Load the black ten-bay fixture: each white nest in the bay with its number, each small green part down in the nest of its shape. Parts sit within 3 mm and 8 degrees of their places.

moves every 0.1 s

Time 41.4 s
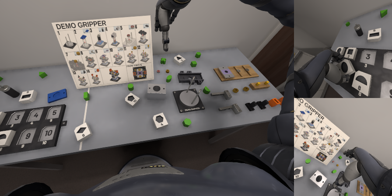C556 R514555349500600500484500599096t515488623i521606624m504606625r487607622l472604602e596529318 L341608283500600501586500449046t515484624i524423625m506423625r490457556l478459551e374535193

L450500483499459500500
L455500484499460500500
L461501486499463500500
L471508490499471501500
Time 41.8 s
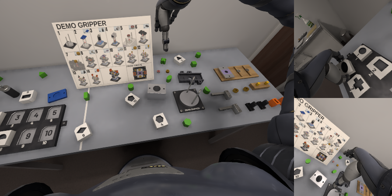C556 R514555349500600500484500599096t515488623i521606624m504606625r487607622l472604602e596529318 L324608277500600501600500497046t515484624i524423625m506423625r490457556l478459551e370539200

L481515494499480501500
L491518497499490500500
L497516499
L500509500499499500500
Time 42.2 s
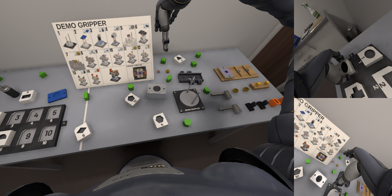C556 R514555349500600500484500599096t515488623i521606624m504606625r487607622l472604602e596529318 L319616275500600500599500516046t515484624i524423625m506423625r490457556l478459551e367541205

hold
hold
hold
L500502500500501500500
L500504501
